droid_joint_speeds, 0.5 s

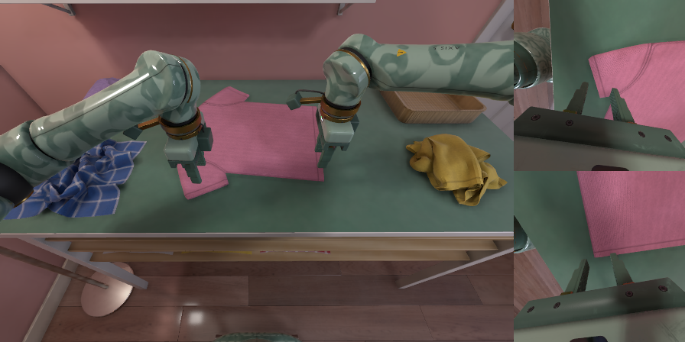R joints 111 34 -106 98 -111 94 -53, 523 -154 82, 0 0 -100, 100 -4 0, 40. L joints 79 31 -65 108 126 -137 29, 480 132 81, 1 0 -100, 100 -4 1, 41. Torso joints 248. Base. Head 0 52. Camera 180 0 456, 62 0 -78, 0 -100 0

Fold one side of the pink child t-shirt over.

[-0.20, -0.03, -0.04, -0.05, -0.11, -0.17, 0.20, 0.64, -0.33, -0.06, 0.12, -0.05, -0.33, 0.02, -0.26, 0.63, 0.002, 0.000, 0.000, 0.000, 0.00, 0.00]
